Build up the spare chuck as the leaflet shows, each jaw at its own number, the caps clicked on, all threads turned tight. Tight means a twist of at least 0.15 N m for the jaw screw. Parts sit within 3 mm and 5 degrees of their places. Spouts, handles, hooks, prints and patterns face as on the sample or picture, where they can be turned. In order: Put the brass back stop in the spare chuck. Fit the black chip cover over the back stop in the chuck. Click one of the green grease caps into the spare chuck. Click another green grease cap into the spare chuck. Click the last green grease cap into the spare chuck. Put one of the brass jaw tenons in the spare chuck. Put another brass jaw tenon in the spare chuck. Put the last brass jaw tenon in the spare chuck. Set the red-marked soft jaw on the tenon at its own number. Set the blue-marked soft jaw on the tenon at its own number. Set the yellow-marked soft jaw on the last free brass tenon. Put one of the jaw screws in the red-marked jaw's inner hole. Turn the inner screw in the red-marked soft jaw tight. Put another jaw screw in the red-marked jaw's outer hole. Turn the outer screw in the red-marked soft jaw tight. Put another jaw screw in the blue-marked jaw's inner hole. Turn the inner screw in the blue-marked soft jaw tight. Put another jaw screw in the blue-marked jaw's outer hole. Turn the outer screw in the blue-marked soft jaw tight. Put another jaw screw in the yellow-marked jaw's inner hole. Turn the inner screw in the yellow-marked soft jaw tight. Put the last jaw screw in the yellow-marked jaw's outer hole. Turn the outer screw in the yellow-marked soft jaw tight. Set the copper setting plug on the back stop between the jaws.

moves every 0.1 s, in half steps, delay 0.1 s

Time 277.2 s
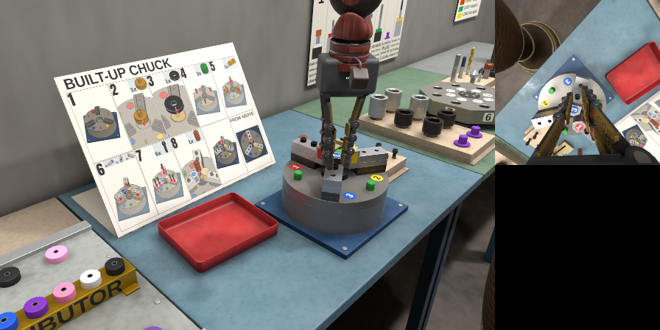C528 R541587422500600500400500496019e607441393

R552466557500484500500
R564474573500478500500
R575488586500470500500
R580496592500466500500
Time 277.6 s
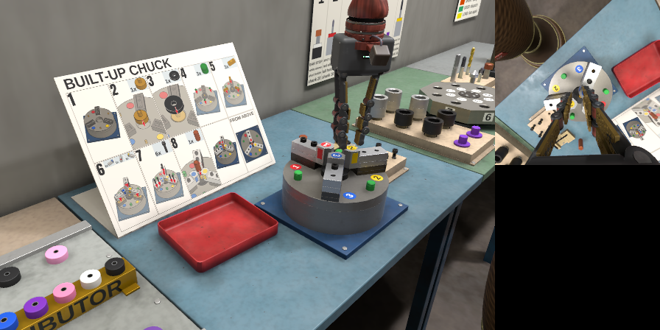C528 R550581432500600500401500486024e615438395

R583506593502462499500
R583512593502460499500
R584524591502460499500
R581534590502462499500
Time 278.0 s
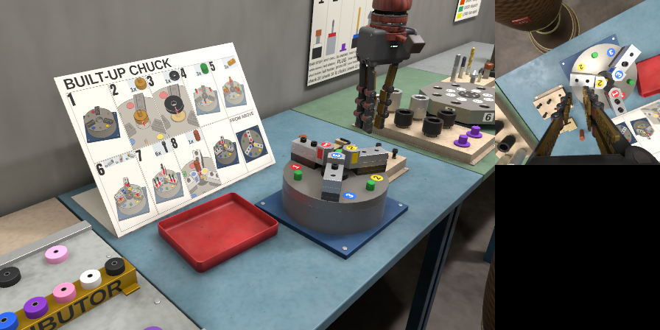C528 R565582451499600499408499461024e620438402

R573550582504464498500
R564562573504468498500
R550572554504472498500
R535570536502478499500
